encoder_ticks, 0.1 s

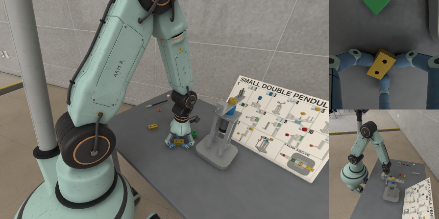R joints 8 16 134 3 19 127, 309 -48 1, 0 -1 -100, -73 -68 1, 35, tips 0 -27 133, 21 13 133, -21 13 133. Torso joints 183. Base. Camera -110 -336 529, 61 56 -56, 70 -72 4
2135,2229,3577,2080,2264,3491,35,0,-27,133,21,13,133,-21,13,133,183,0,0,2048

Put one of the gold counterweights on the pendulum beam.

2134,2229,3577,2080,2264,3491,16,0,-20,129,14,8,128,-14,8,128,183,0,0,2048
